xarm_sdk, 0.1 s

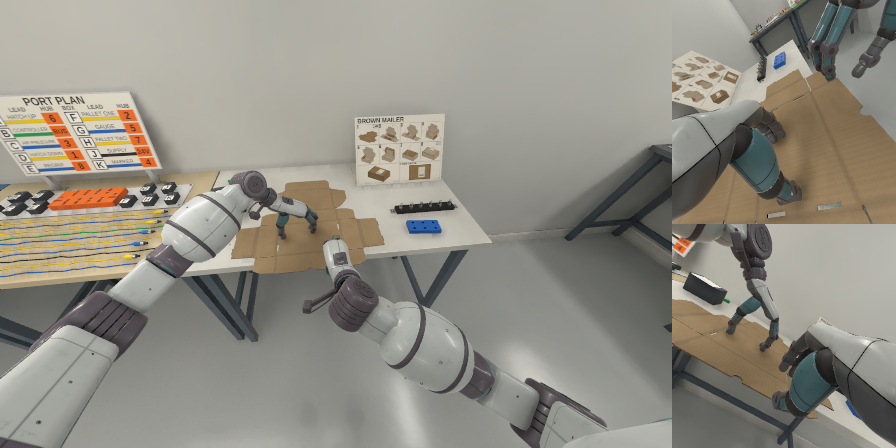R 593 -50 900, 50 0 -86, 86 0 50, 37, tips 22 29 153, 30 87 154, 6 87 154. L 757 63 873, 0 -1 -100, -20 98 -1, 87, tips 21 -4 154, 30 -112 154, 6 -111 154. Base. Head -7 45. Camera 174 -10 1482, 70 -9 -71, -12 -99 0
right.set_servo_cartesian([593.0, -49.8, 900.5, 149.8, 0.1, 90.2])
right.set_gripper_position(268)
right.move_thumb(21.7, 28.9, 152.9)
right.move_index(29.8, 86.7, 154.5)
right.move_middle(5.7, 86.9, 154.4)
left.set_servo_cartesian([757.1, 62.7, 872.7, -179.6, 0.2, -168.3])
left.set_gripper_position(619)
left.move_thumb(21.5, -4.3, 153.6)
left.move_index(29.8, -111.9, 154.4)
left.move_middle(6.0, -110.8, 154.5)
base.move(0.0, 0.0, 0.0)
head.move(-6.9, 45.0)

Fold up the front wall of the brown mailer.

right.set_servo_cartesian([602.2, -48.8, 867.5, 149.9, 0.1, 90.2])
right.move_thumb(21.8, 28.7, 153.0)
right.move_index(29.8, 86.2, 154.4)
left.set_servo_cartesian([756.7, 63.2, 862.8, -179.9, -0.2, -168.3])
left.set_gripper_position(623)
left.move_thumb(22.1, -5.5, 153.0)
left.move_index(29.7, -111.5, 154.4)
left.move_middle(5.8, -114.8, 155.8)
